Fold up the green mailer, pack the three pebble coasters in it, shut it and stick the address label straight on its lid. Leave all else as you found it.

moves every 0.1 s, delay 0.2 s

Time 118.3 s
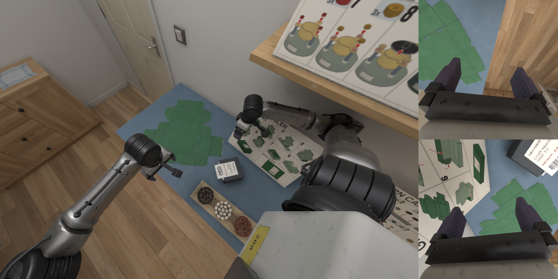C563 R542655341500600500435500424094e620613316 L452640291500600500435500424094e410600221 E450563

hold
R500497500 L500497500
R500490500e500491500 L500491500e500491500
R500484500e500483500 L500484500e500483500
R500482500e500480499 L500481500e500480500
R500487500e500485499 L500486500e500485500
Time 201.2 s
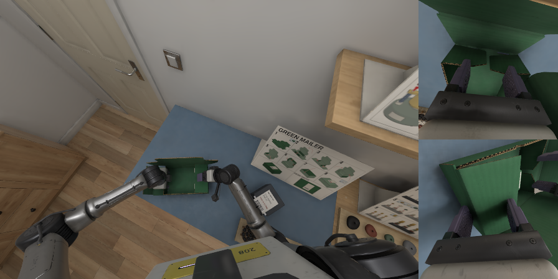C569 R492695270436576498424435497065e563660200 L441697267500600502496498600062e380627219 E488569

hold
R499502499500500493500
R498503499500500485494
R498505499500500482500
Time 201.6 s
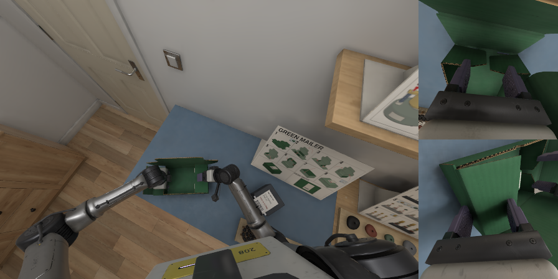C569 R492695270438579498421438497065e562660200 L441697267499600502497498600062e380627219 E488569

R499506499500500482490
R499508499501500482500
R498508499501500483492
R499511499500500483500
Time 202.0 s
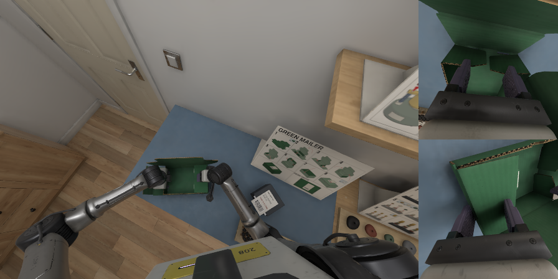C569 R492697270462592499408462496056e557661204 L441697267499600502497498600062e380627219 E488569

R498512499500500483486
R500514498501500484500
R499515498501500486480
R500517498500500490500
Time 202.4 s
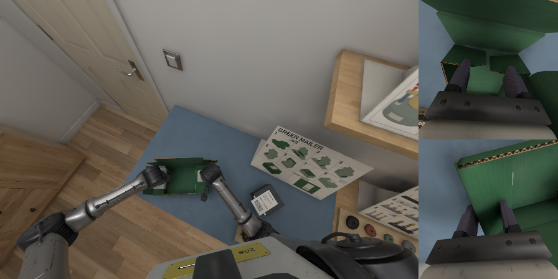C569 R493700270487599500401487496039e552661208 L441698267499600502497498600063e380627219 E488569

R500516498500500495490
R500514497500500500490
R503512497500500501490
R504511497
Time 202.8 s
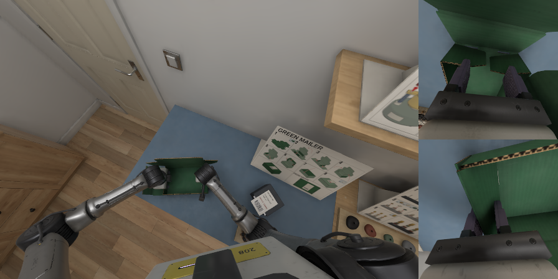C569 R495705270499600500400499496022e552661210 L442698267499600502497498600063e380627219 E488569

R505512497500501499500
R504514497500500499492
R504516497499500499500
R504517497
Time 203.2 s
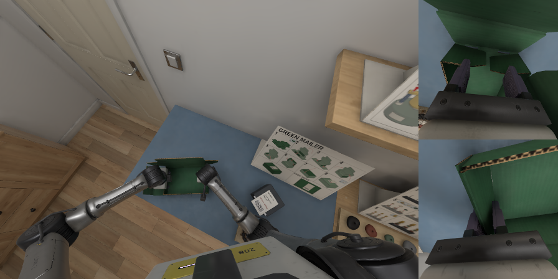C569 R496707270499600501400499496015e553661210 L442697267500600502496498600063e380627219 E488569

R503515497499500500493
R503513497500500500494
R502511497500500500495
R502509496499500500495
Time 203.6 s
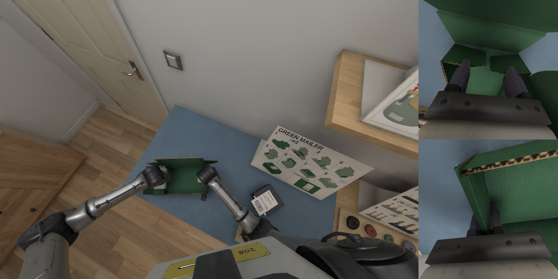C569 R497709270500600501400500496010e553661210 L442698267500600502496498600063e380627219 E488569

R502508496499500500495
hold
hold
hold
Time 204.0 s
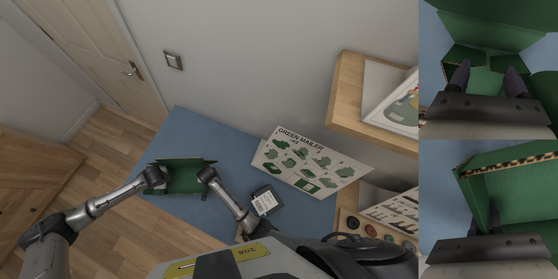C569 R497710270500600500400500496009e553661210 L442697267500600501496499600063e380627219 E488569

hold
R501509497499500500507
R501510497
R500511497
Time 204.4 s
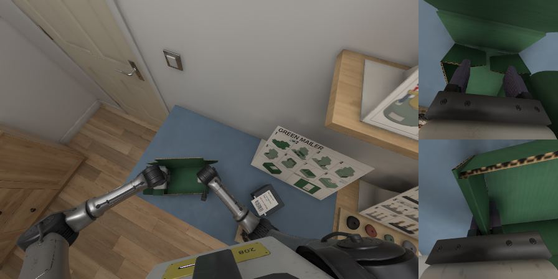C569 R497710270500600500400500496009e553661210 L442697267500600501496499600063e380627219 E488569

R500512496
R500513497
R500512497500500500510 L498509496500500500497
R500512497500500496500 L497502496
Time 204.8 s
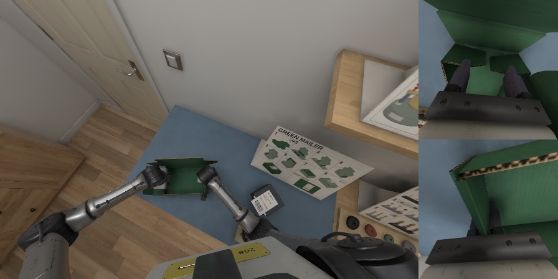C569 R497711270500600500400500496010e553661211 L442698267499600501496499600063e380627219 E488569

R502510497500501491500 L496492497
R502510497501501488500 L495478498
R501511497501500487500 L494466501501498500497
R499511497500500491500 L488462501500492498500
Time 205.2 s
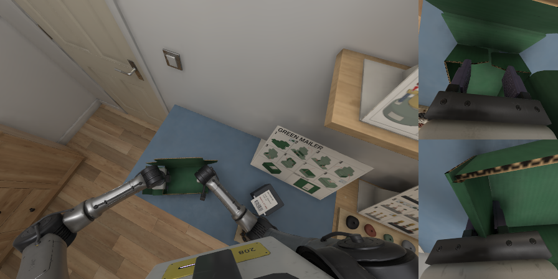C569 R498711270509600500400509496020e551661212 L441693267500600501496499600060e378625219 E488569

L482465499498484496497
L477474499496476494500
L476484499496471493497
L475491498495469493500
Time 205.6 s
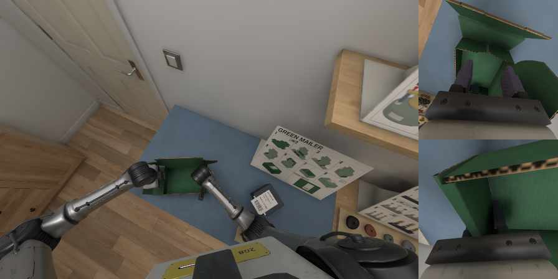C569 R498712270516599501401516496020e549661214 L435679267505600500475502597054e371617215 E488569

L475493498495468492497
L474495498495468492500
L474497498495469492500
L474500499495469492500
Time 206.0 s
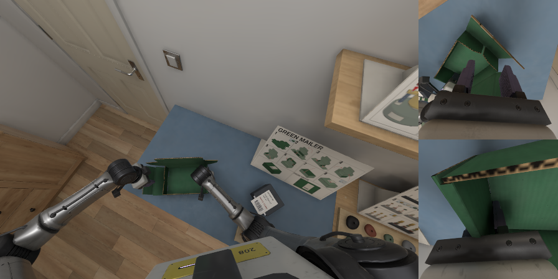C569 R497712270516599501401516496020e549661214 L425676267517599498435513575048e366611206 E488569

L474504498494469490500
L472512498492470488500
L471518498490472487497
L472522499490474487497
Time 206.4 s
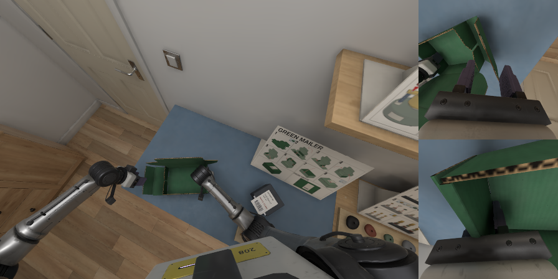C569 R497712270516599501401516496020e549661214 L414678266532595499412530538048e363606199 E488569

L474522499491477488497
L480519498493482490497
L485514499495487493500
L492508499498493496500
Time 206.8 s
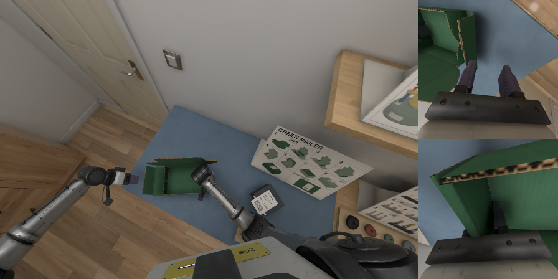C569 R497712270516599501401516496020e549661214 L403686266548588501412548503045e363607196 E488569

hold
hold
hold
L503509498499500498519e502504504
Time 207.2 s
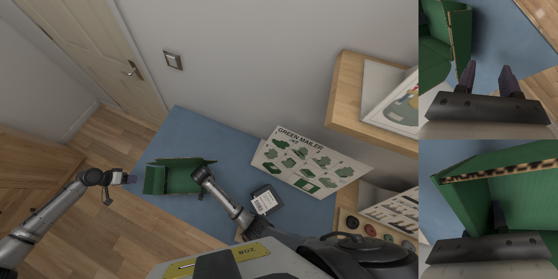C569 R497712270516599501401516496020e549661214 L402688266551586503414551496045e364608195 E488569

L507519498499500496500
L513527499500500494500
L517526499501500493500
L521512499501500494500
